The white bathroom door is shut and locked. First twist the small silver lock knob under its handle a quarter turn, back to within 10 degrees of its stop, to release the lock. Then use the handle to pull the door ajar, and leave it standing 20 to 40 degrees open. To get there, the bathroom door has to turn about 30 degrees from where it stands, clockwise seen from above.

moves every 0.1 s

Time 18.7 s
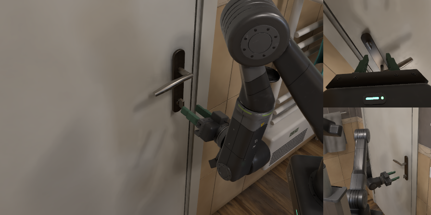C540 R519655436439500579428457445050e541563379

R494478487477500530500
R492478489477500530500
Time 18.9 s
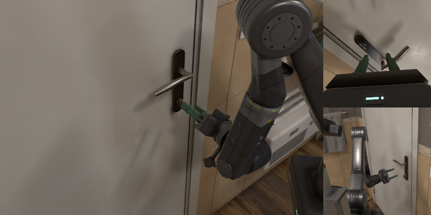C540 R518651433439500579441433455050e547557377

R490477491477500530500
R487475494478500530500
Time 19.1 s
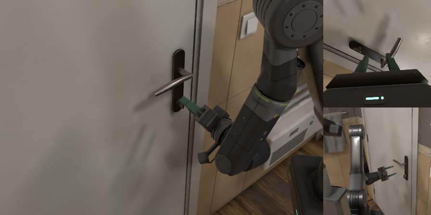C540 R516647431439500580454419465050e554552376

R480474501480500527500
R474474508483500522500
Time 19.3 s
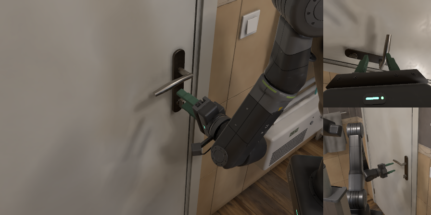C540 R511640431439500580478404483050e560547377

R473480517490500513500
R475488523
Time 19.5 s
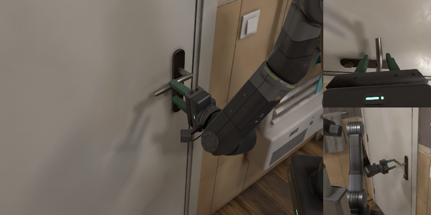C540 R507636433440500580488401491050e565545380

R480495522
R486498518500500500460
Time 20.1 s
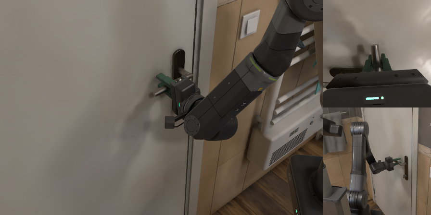C540 R498635443440500580489401491023e563546385

hold
hold
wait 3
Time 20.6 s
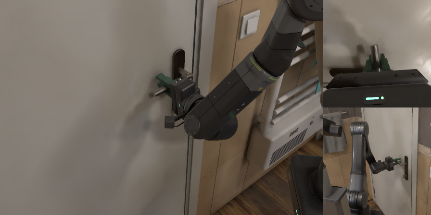C540 R498635443440500580489401492019e563546385

R501502500502500496500
R501506500505500493500
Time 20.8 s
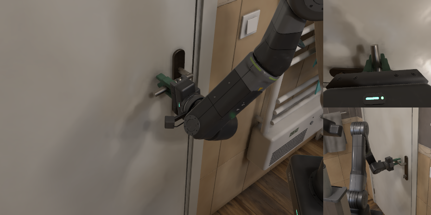C540 R498635443440500580488401491019e563546385

R502511501508500489500
R503514501510500486500
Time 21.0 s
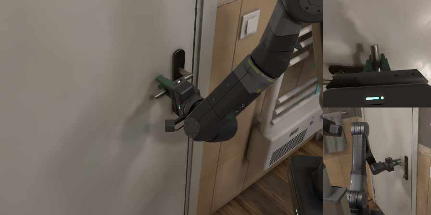C540 R498637443440500580480403485019e561547385

R504516502511500485500
R505516503511500485500
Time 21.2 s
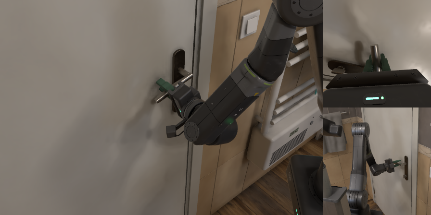C540 R498639443440500580472406479019e558549385

R506516504511500485500
R507515505511500486500
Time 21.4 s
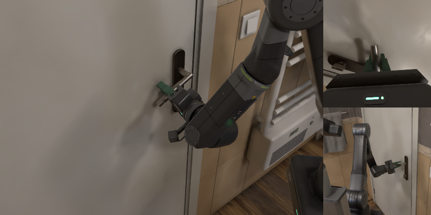C540 R499641444440500580461412471019e555551386

R507512505509500488500
R507510504506500491500
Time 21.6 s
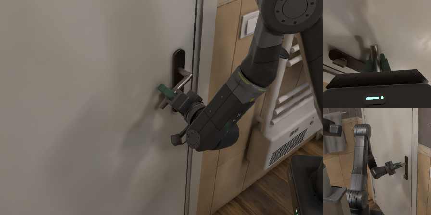C540 R500644444440500580452420464019e553552387

R507508501504500494500
R509506497502501497500
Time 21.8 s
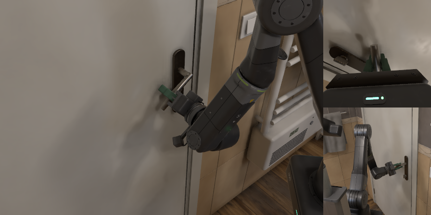C540 R500645445440500580448424461019e552553387

R512504491501502499500
R515504485500503500500
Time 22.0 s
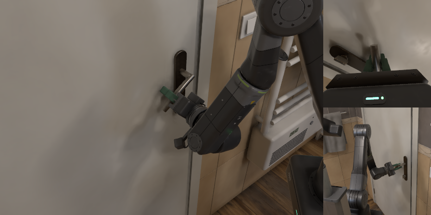C540 R502645443441500581446426460019e552553385

R518504479500504500500
R521503475499505501500
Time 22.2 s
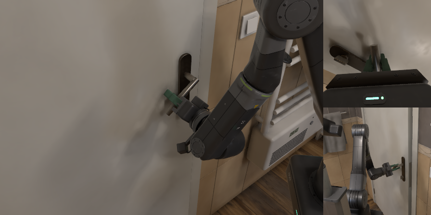C540 R505645438444500583445426462019e553552381

R521502469498506503500
R521500465496506506500
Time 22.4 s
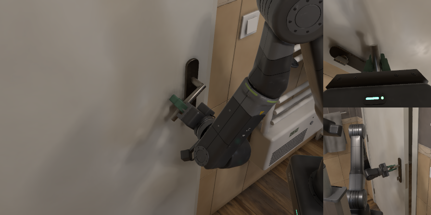C540 R509645431447500585444424466019e554551376

R520497461494506511500
R519495459493507514500
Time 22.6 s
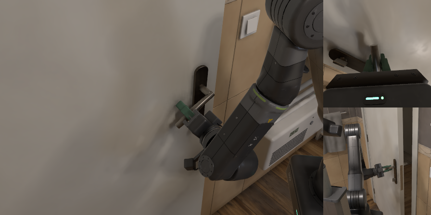C540 R514644422451500587449419472019e557550370

R518493457492508515500
R517492456492508516500
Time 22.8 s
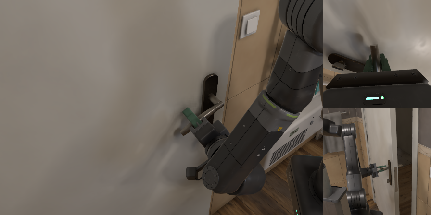C540 R517642413457500590456412479019e561548364

R515490456493508517500
R514489457494508517500
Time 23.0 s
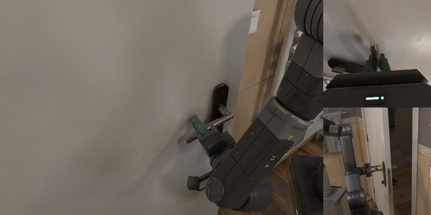C540 R520640405461500592464408485019e565547358

R512488460494507516500
R511488463495506515500
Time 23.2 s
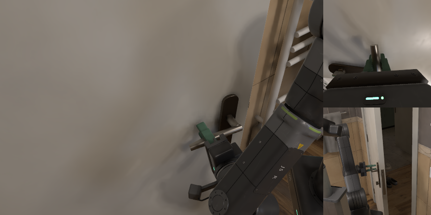C540 R523637395467500594475403492019e568547354

R509492467498506509500
R508497470500506503500
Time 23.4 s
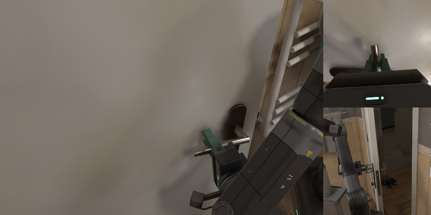C540 R525635387471501596486401496019e570547351

R506499475500504500500
R504499481500503500500
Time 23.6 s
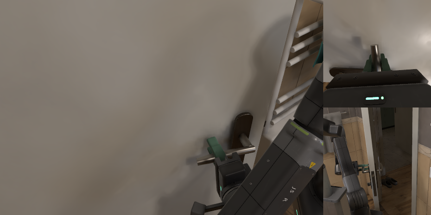C540 R527635379476500597486401497019e570548348

R502499488500502500500
R501499494500501500531
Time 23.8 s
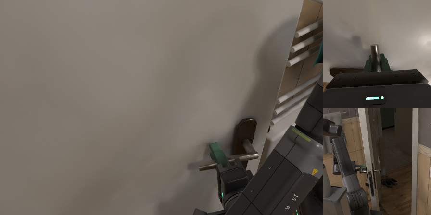C540 R528635376477500597486401497019e570548346

R500499498500501500500
hold
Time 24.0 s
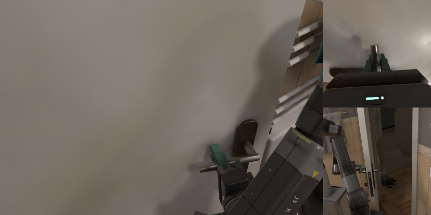C540 R528635375478500597486401497019e570549346

hold
hold
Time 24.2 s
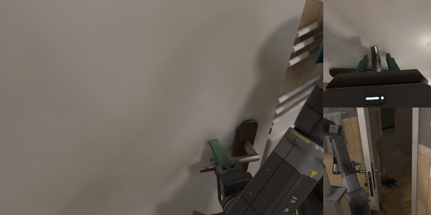C540 R528634375478500598486401497050e570549346

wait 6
R501500502
hold
hold
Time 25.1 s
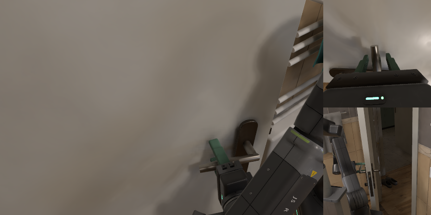C540 R528634375478500598486401497050e570549346

hold
R503500494499500500506
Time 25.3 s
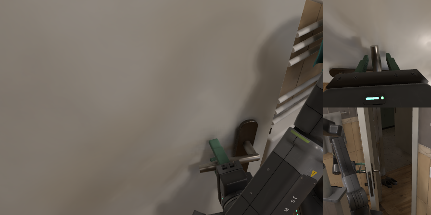C540 R528635375478500598486401497050e570549346

R505500485497500500532
R506500477495500499500
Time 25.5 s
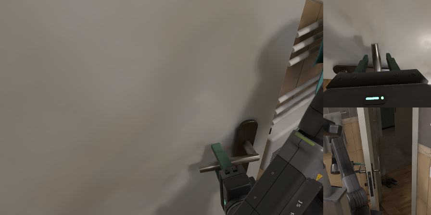C540 R529635370478503598486401500062e571549345

R507501473492500498540
R508501469489500497535
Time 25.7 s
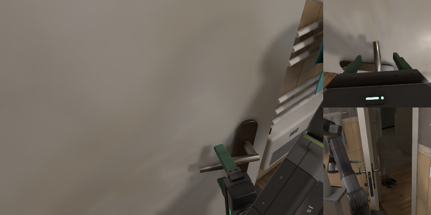C540 R531635364478510597484402506101e574548343

R508499468486500497519
R507498471486500497500
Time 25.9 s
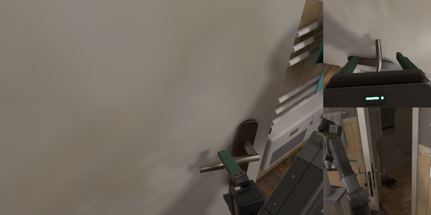C540 R532635357478521595482403517110e577546344

R506498476487500498500
R505498482490500498500
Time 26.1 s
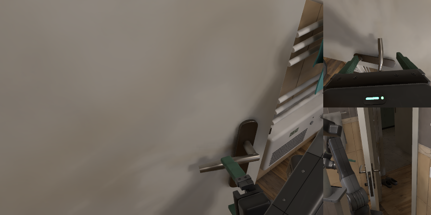C540 R533635353479528594480405524110e581544345

R504497488493500498500
R502498494496500499500
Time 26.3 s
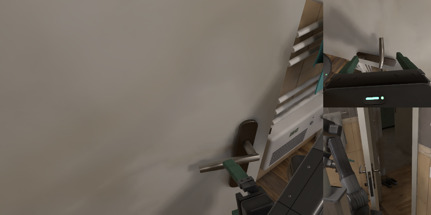C540 R534634349479533592479407529110e582543346

hold
hold
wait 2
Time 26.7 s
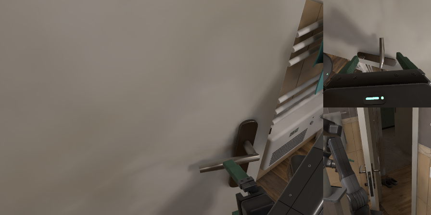C540 R534634349479534592479407530110e583543346

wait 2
R500500502
hold
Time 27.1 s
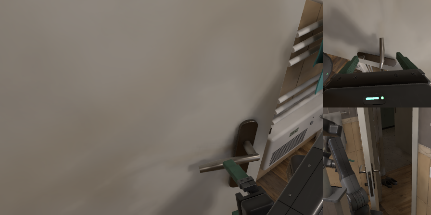C540 R534634349479534592479407530110e583543346

hold
hold
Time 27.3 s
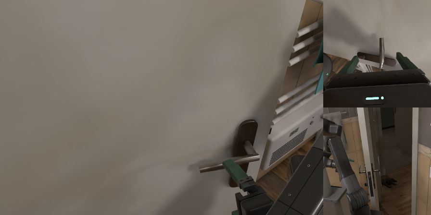C540 R534634349479534592479407530110e583543346

hold
hold
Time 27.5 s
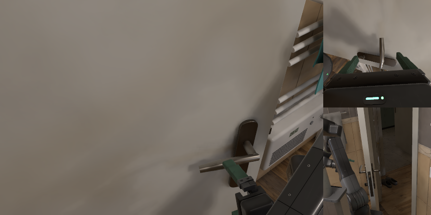C540 R534634349479534592479407530110e583543346

hold
hold
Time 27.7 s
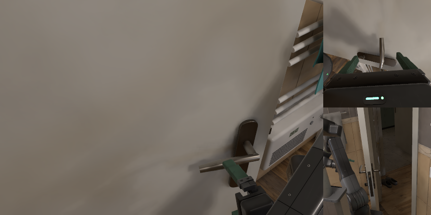C540 R534634349479534592479407530110e583543346

hold
hold
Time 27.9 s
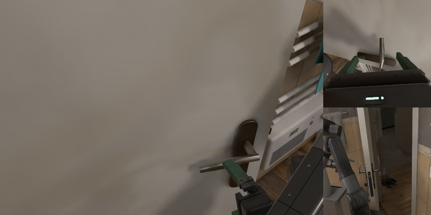C540 R534634349479534592479407530110e583543346

done
